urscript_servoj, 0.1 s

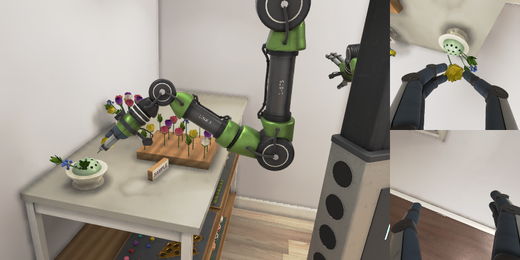R joints 17 -6 138 -13 -92 -19, 537 -380 1162, 94 -25 -22, 29 31 90, 126, tips 0 -75 146, 12 74 147, -12 74 147. L joints 64 -10 130 -23 -76 -82, 280 630 1046, 57 48 -66, -77 60 -23, 28, tips 0 23 145, 12 -22 146, -12 -21 146. Torso joints 708. Base. Camera -649 676 1471, 87 -30 -39, -31 -95 3
servoj([0.2993, -0.1039, 2.4116, -0.2186, -1.6095, -0.3391]) # right
rq_move(0) # right
set_thumb([0.000, -0.075, 0.146]) # right
set_index([0.012, 0.074, 0.147]) # right
set_middle([-0.012, 0.074, 0.147]) # right
servoj([1.1182, -0.1787, 2.2648, -0.4019, -1.3200, -1.4391]) # left
rq_move(199) # left
set_thumb([0.000, 0.023, 0.145]) # left
set_index([0.012, -0.022, 0.146]) # left
set_middle([-0.012, -0.021, 0.146]) # left
set_torso([0.708])
set_base([0.000, 0.000, 0.0000])

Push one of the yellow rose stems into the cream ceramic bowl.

servoj([1.1532, -0.1788, 2.1946, -0.3974, -1.2590, -1.3899]) # left
rq_move(229) # left
set_thumb([0.000, 0.017, 0.144]) # left
set_index([0.012, -0.019, 0.145]) # left
set_middle([-0.012, -0.017, 0.145]) # left
set_base([0.000, 0.000, 0.0001])
